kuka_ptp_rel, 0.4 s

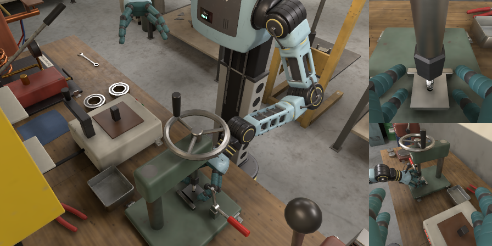R joints 69 54 -50 135 -98 57 -77, 418 -12 1243, 39 77 -51, 90 -43 5, 112, tips 19 -66 131, 19 66 131, -19 66 131, -19 -66 131. L joints -17 27 3 115 -164 41 -77, 518 329 921, 84 0 -55, 0 -100 0, 63, tips 19 40 131, 19 -39 131, -19 -39 131, -19 39 131. Torso joints 784. Camera 838 644 1646, -47 -53 -71, -75 66 0

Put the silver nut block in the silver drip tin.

L: PTP_REL {A1 0.22, A2 0.13, A3 0.10, A4 -0.27, A5 0.35, A6 -0.02, A7 -0.22}
L: GRIP(63.8)
